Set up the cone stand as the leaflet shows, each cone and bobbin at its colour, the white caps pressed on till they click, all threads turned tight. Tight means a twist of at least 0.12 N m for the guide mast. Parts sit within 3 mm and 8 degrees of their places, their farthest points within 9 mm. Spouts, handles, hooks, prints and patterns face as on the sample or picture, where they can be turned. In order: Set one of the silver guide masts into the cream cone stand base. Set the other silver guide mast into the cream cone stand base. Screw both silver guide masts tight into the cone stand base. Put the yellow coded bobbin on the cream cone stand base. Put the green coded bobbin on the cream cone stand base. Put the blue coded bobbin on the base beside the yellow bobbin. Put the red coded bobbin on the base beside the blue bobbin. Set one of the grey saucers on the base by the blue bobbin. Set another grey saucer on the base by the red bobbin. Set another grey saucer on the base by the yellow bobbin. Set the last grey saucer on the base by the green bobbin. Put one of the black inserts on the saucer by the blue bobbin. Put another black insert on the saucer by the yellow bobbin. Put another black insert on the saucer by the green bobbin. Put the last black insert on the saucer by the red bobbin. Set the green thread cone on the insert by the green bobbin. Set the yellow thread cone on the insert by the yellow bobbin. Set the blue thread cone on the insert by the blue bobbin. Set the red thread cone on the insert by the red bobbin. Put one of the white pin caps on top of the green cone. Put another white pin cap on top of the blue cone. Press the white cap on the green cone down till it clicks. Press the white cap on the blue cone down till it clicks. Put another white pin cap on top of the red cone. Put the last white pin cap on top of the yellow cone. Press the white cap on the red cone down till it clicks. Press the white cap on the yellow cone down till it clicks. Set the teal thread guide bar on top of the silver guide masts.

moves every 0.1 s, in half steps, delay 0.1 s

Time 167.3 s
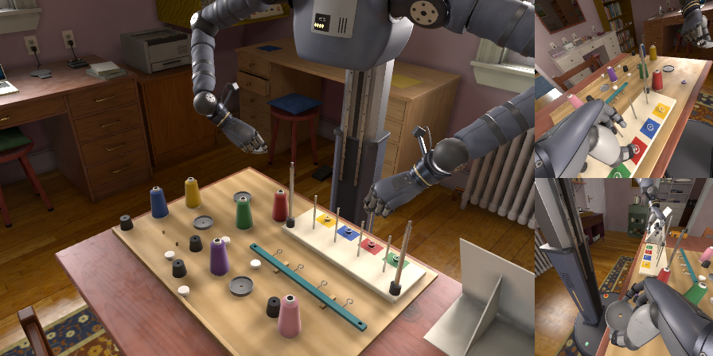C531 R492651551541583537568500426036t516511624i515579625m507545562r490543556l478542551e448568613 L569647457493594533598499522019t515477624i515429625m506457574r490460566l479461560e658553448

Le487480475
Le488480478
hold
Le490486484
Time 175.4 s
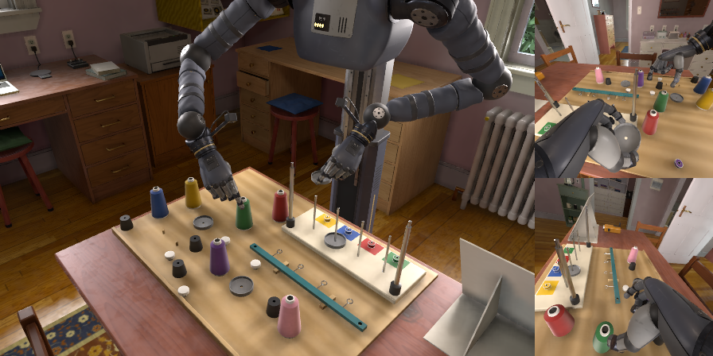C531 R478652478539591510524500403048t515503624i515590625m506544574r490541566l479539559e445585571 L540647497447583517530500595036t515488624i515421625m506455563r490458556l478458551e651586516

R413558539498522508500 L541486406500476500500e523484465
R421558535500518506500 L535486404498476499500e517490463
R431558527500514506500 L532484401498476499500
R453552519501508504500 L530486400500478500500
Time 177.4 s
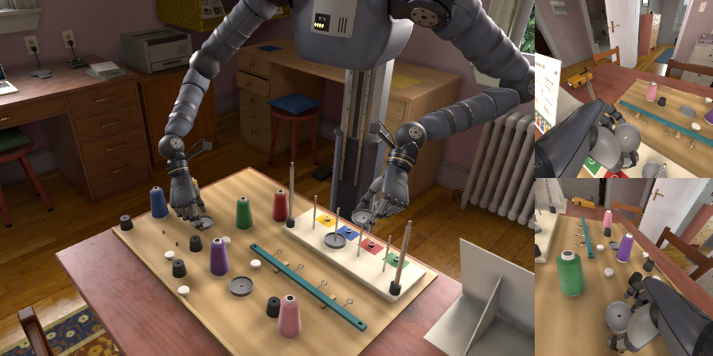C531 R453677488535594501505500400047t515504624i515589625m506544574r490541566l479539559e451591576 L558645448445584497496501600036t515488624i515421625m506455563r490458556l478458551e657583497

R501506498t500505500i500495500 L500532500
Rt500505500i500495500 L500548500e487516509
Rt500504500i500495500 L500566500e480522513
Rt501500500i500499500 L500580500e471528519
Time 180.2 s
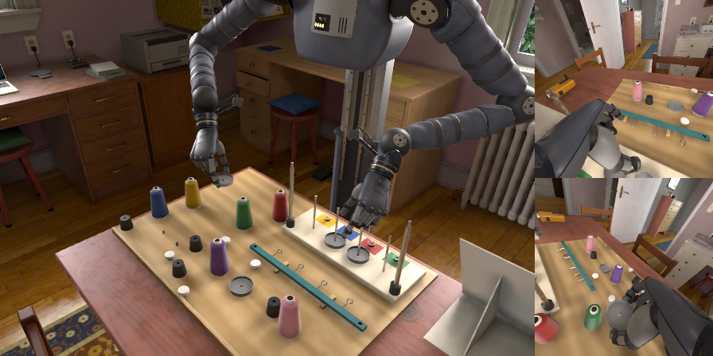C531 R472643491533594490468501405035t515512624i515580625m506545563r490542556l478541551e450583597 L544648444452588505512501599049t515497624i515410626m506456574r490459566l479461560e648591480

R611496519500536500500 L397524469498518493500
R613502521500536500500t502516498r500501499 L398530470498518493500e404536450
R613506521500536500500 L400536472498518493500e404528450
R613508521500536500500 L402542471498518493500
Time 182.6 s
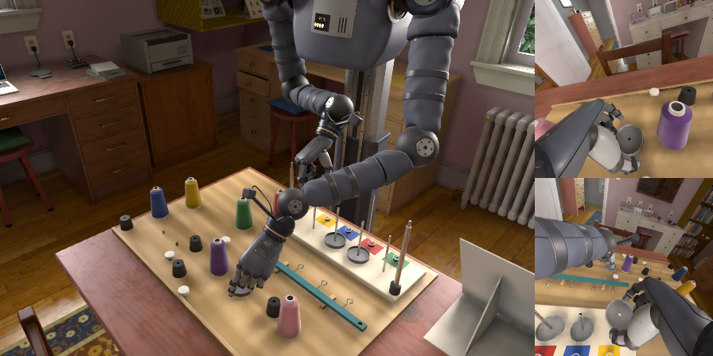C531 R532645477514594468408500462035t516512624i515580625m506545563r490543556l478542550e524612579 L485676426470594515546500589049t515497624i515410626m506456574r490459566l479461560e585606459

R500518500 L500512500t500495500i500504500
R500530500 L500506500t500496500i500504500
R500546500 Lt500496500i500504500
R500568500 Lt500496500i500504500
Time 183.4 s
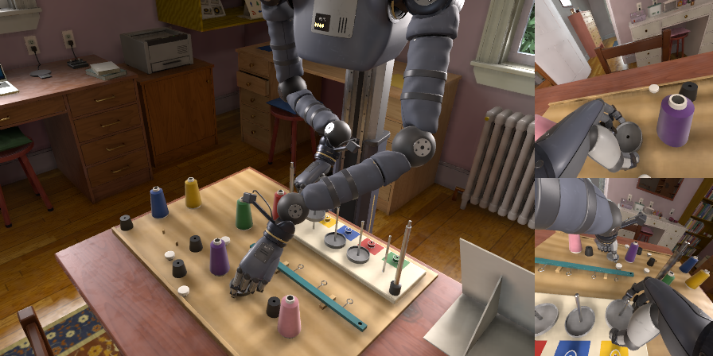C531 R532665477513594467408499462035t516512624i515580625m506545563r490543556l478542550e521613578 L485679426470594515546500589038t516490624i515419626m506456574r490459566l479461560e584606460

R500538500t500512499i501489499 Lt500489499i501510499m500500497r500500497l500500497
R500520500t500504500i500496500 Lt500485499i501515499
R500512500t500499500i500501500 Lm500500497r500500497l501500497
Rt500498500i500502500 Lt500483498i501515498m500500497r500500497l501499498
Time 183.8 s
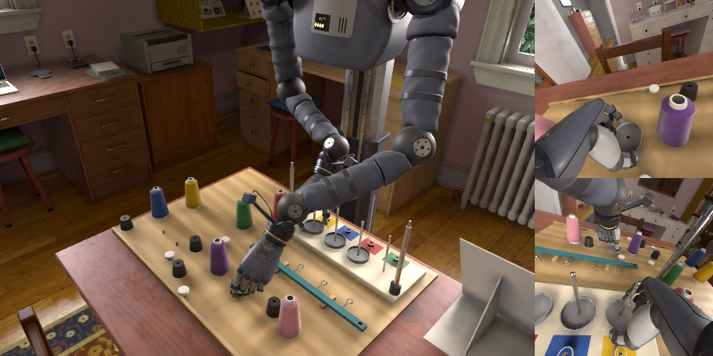C531 R532674477513594467408500462036t515512624i515581625m506545563r490543556l478542550e520613576 L485679426470594516546500589036t516489624i515420625m506456572r490459563l479461557e584606460

Rt500497500i500503500 Lm500500497l501499498
Rt500496500i500504500 Lt500484498m500500497r500500497l500500498
Rt500491500i500507500m500499505r500498504l501498502 Lm500500497l500500498
Rt499491500m500498507r500499504l500498505 Lm500500497r500499497l500500498
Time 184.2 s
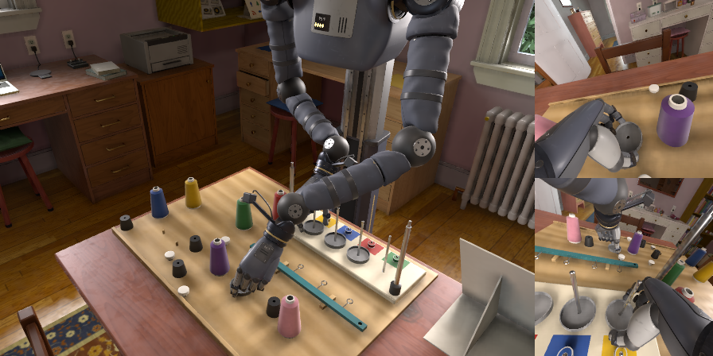C531 R532674477513594467408500462040t516510624i515585626m506545563r490543556l478542550e520613576 L485679426470594516546500589035t515489624i515421625m506456568r490459560l479460555e584606460

Rt499492500m500499507r500498507l500499504
R500502500m500500506l500499506 Lm500500497r499499498l500499498
R500490500t499498500r500500503 L500492500
R500472500t500502500i500497500m500501503r500500503l501500504 L500476500
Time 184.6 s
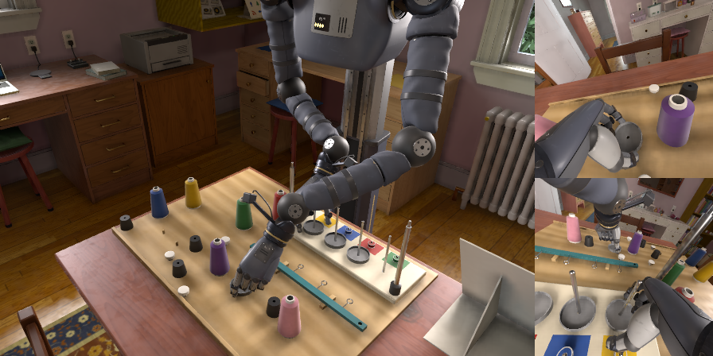C531 R532674477513594467408500462051t515500624i515590626m506543571r490540563l478539556e520613576 L485679426470594515546500589036t515489624i515421625m506456565r490458557l479460552e584606460

R500442500t500512500i500489500 L509456505m500499499r500499499l500499499
R499418502t500512500i499488500m500500501 L524442511
R501402504500502500500t500512500i500490500r500500501e511496512 L550438521500498500500e572496488
R502402507498504499500t500504500e512496510 L571440529502496501500e590494493
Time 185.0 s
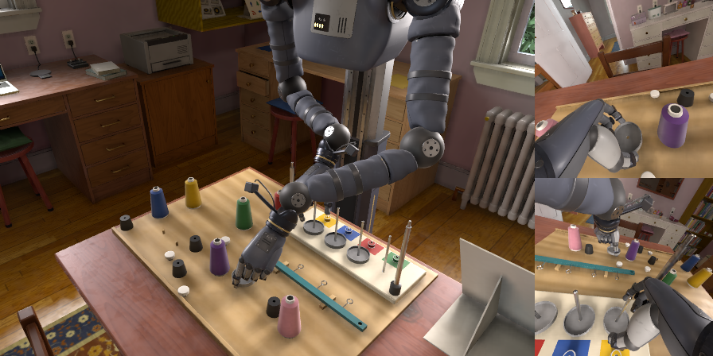C531 R532662477513594467408500461039t515509624i515581626m506544574r490540565l479539560e522612579 L487670427470594515546500589036t515489624i515421625m506455563r490458556l478458551e590606458

R505422526498504499500t500503500i500496500m500500499l500500499e512494524 L585450536502494501500e597492504
R508448550498504499500t501500500i500499500m499500500l500499500e507490546 L591456538500494500500
R510482578496504499500t500504500e497484572 L594462536500494500500
R509506597496506499500i500497500l501500500e488478590 L594462534500494500500
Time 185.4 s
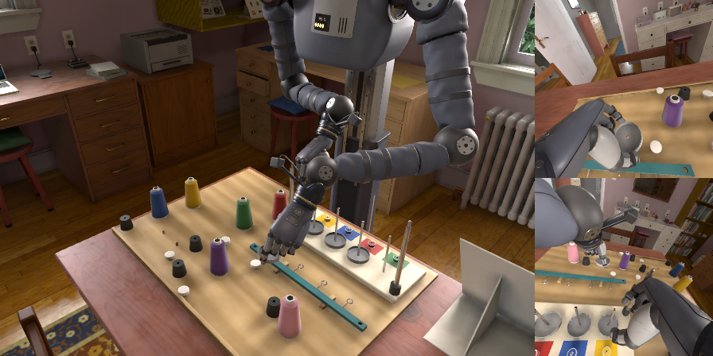C531 R533645483513593466407500464030t515514624i515575626m506544574r490540566l479539559e523611585 L504658434469594514543500591036t515489624i515421625m506455563r490458556l478458551e610604459

R487520598496506499500t500502500i500501500e471474591 L596462527500494500500
R462522587496506499500t500501500m501500500e452472584 L597464519500494500500
R431520565496506499500e436474568 L597466510502494499500
R407514545496506499500e428476554 L598464502502494499500
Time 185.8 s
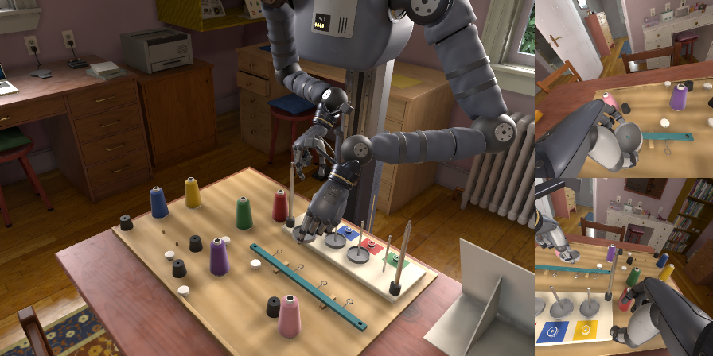C531 R530647503512592463405500468028t515517624i515576626m506543574r490540566l479539559e517606603 L525649440468594512538501592036t515489624i515421625m506455563r490458556l478458551e630597462

R393508529496506499500e423478540 L598464494500494500500
R390504519496506499500e422480529 L599464490500494500500
R390502513498506499500e422478523 L601466484500494500500
R388502510498506499500 L600468480500494500500
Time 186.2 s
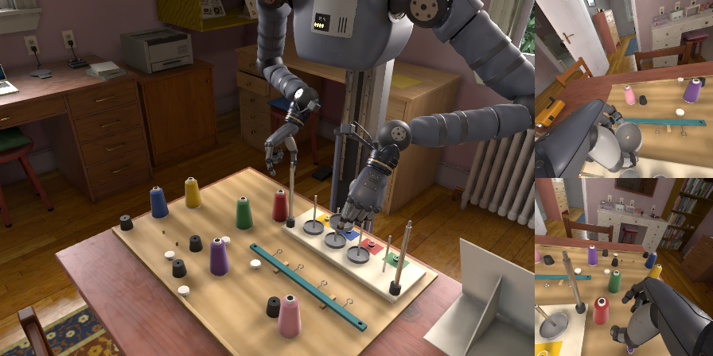C531 R508649510512591459404500472028t515517624i515576626m507544574r490540566l479539559e500601613 L546641439468594511534500594036t515489624i515421625m506455563r490458556l478458551e650580460

R388502510496506499500 L594478478500494500500
R388502512496506499500 L585490480e522364448
R388502512496506501500 L562514487e502410457
R388504512496506501500 L535534494
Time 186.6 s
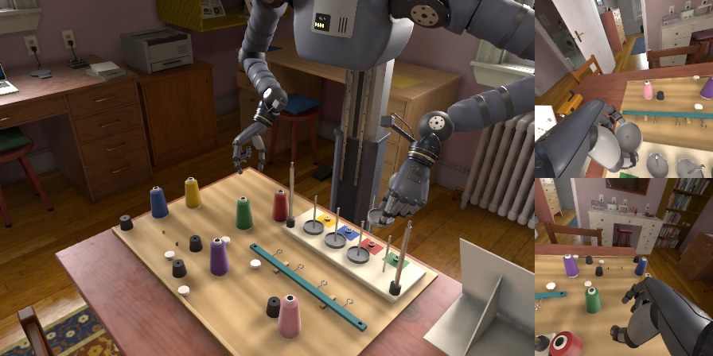C531 R484649512511589457403500476028t515517624i515576626m507544574r490540566l479539559e485595616 L567635435467594510530501595036t515489624i515421625m506455563r490458556l478458551e661552453

R390504513498506499500e433458509 L516542496
R390502513498506499500e436456506 L506538500
R390502513496506501500e443456504 L502524501
R390502511496506501500
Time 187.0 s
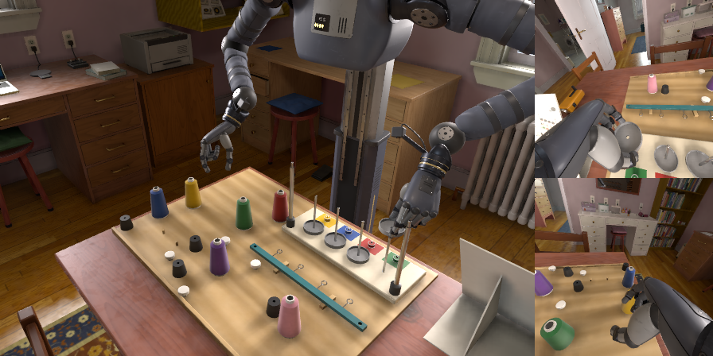C531 R460649514509588454402500480028t515517624i515576626m507544574r490540566l479539559e471586618 L571642434467594510530500595036t515489624i515421625m506455563r490458556l478458551e662553454

R388502510496506499500
R388502512496506499500
R390502513496506499500
R390502511496506501500
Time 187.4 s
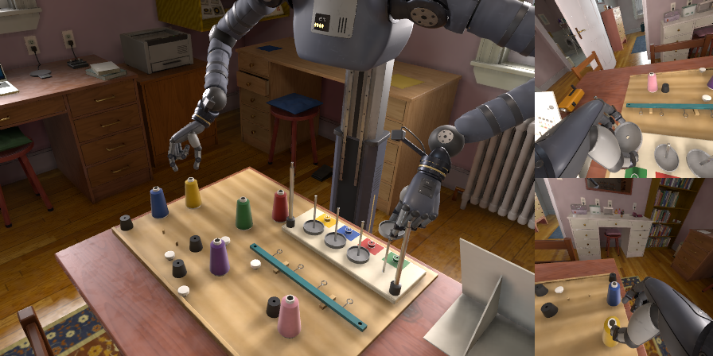C531 R436649516508587451401500484028t515517624i515576626m507544574r490540566l479539559e461578618 L571643434467594510530500595036t515489624i515421625m506455563r490458556l478458551e662554455

R389502502498506501500e462480480
R392502491498506499500e461488470
R401502468496506499500e468506455
R416502446496506501500e474524440
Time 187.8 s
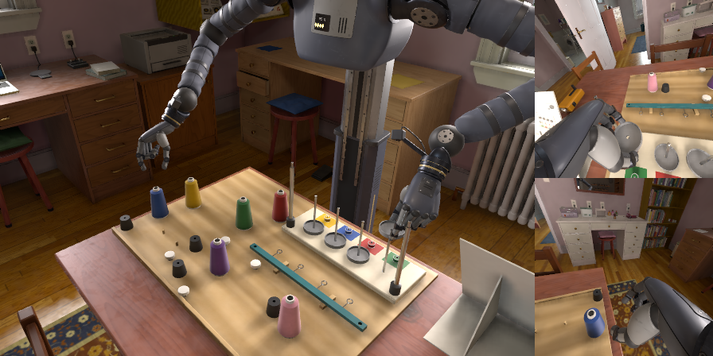C531 R412649516506585448401500489028t515517624i515576626m507544574r490540566l479539559e454575614 L572643434467594510530500595036t515489624i515421625m506455563r490458556l478458551e662554455

R442504420498506501500
R469506403498506501500
R486520402498506499500
R493538412498504499500
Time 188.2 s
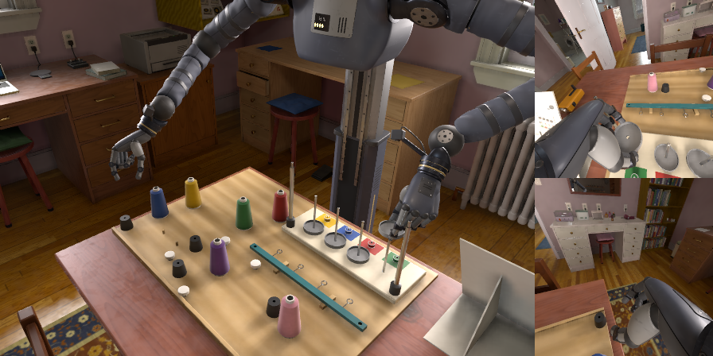C531 R399649500504584446400500493028t515517624i515576626m507544574r490540566l479539559e450583598 L571643434467594510530500595036t515489624i515421625m506455563r490458556l478458551e662554455

R497562439498504501500
R499576468e523538444
R500568492
R500548500
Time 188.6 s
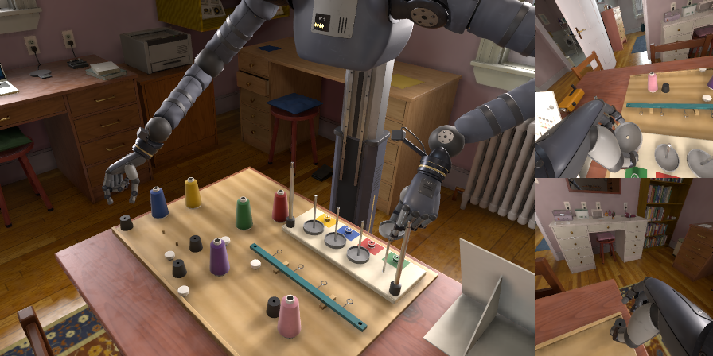C531 R398661486503583444400500495028t515517624i515576626m507544574r490540566l479539559e454593582 L572643434467594510530500595036t515489624i515421625m506455563r490458556l478458551e662554455

R501526502
Lt502484498
hold
R500502500
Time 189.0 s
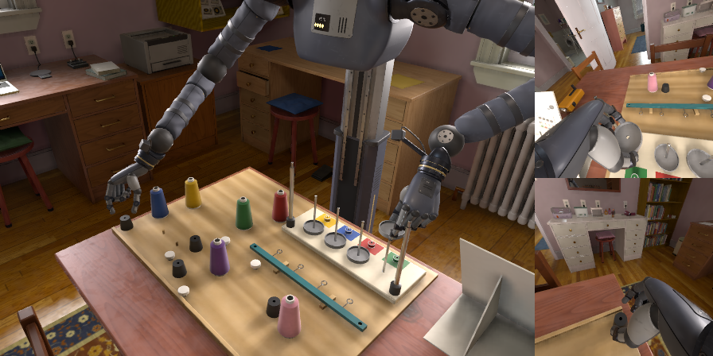C531 R398667486502583444400500495028t515517624i515576626m507544574r490540566l479539559e456595579 L572643434467594510530500595036t515489624i515421625m506455563r490458556l478458551e662554455

R500504500
R500510500 L498506499
R500518500 L498510499
R500528500 L499514498
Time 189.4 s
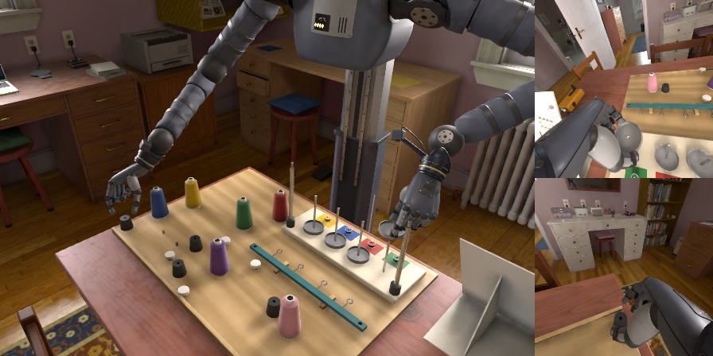C531 R398668486502583444400500495028t515517624i515576626m507544574r490540566l479539559e456596578 L571643434467594510530500595036t516488624i515421625m506455563r490458556l478458551e662555455

R498534501 L499514498
R498530501 L498516499
R500522500t500503500i500496500 L498518499
R500516500t500505500i500494500 L501530498t500484498
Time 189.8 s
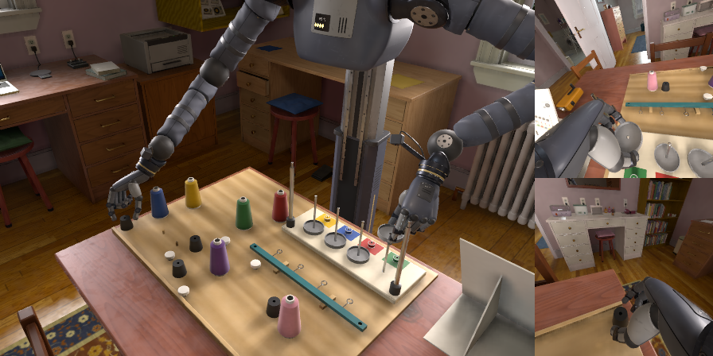C531 R398673486503583444400500495028t515517624i515576626m507544574r490540566l479539559e458598575 L571646434467594510530500595036t516488624i515421625m506455563r490458556l478458551e662557457

R500512500t500505500 L502546501
Rt500504500i500494500 L500566500
Rt500504500i500494500 L500580500
Rt500504500i500494500 L500584500e480560532
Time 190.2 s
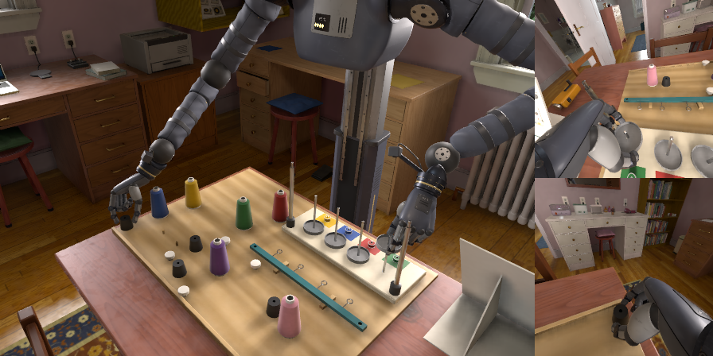C531 R398676486502583444400500495020t515522624i515570626m507543574r490540566l479539559e459598573 L571655434467594510530500595036t516488624i515421625m506455563r490458556l478458551e660566462

R500504500t500504500i500494500 L500582500
Rt500503499i500496499 L500564500
Rt500508498i501491497m500500498r500500498l500500499 L500542500t500488499i502512499
Rt501514497i502487496m500500497r500500497l500500497 L502522501t500495500i501505500
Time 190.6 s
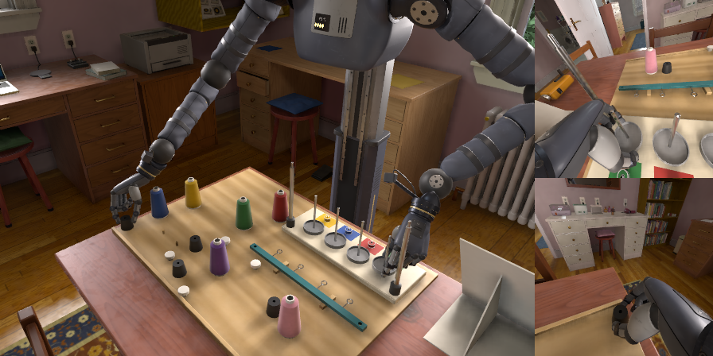C531 R398675486502583444400500495016t515524625i515566626m507543574r490540566l479539559e459598573 L571672434467594510530500595036t516488624i515421625m506455563r490458556l478458551e656578469

Rt501515497i502486496m500500497r500500497 L500512500t500501500i500499500
Rt501516496i502486496m500500497r500500497l501500497 Lt500502500i499498500
Rm500500497r500500497 Lt500503500i499497500
Rm500500497r500500497l501501498 Lt500504500i500496500
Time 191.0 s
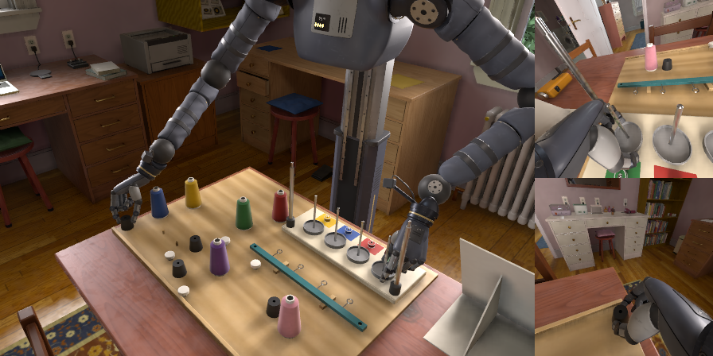C531 R398676486502583444400500495014t516525624i515565625m507544571r490540563l479539556e459598573 L571674434467594510530500595038t516490624i515419626m506455563r490458556l478458551e655580470

Rt500514497m500500497r500500497l500500498 Lt500508500i500490500m500501505r500502503l500501501
Lt499509500i500489500m500500506r500502506l501502505
Rm500500497r500501497l500500498 Li500491499m500500506r500502506l500502504
Lt498505500i500498500m500500506r500500503l501501506
